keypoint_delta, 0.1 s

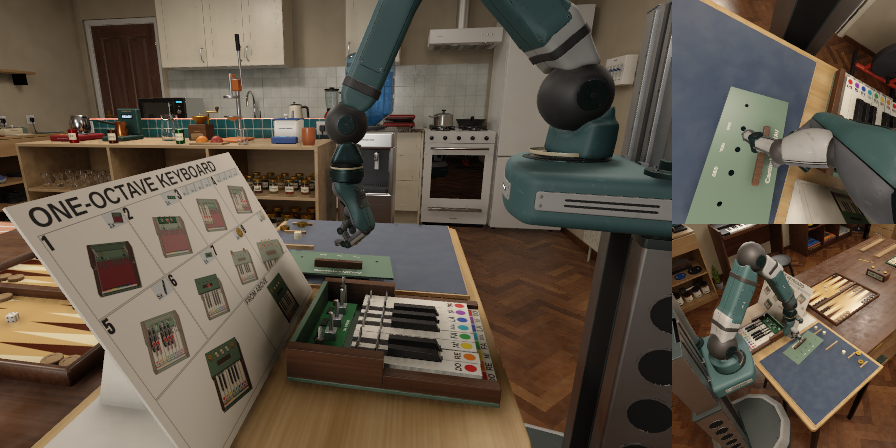R 1 263 765, -49 80 33, 67 59 -44, 0, tips 74 40 109, 21 44 120, 6 40 64. Base. Camera 341, 0 28 96, 100 1 0

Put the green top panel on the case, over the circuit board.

R494505522479499462482499469t500500500m500500501 B500500500
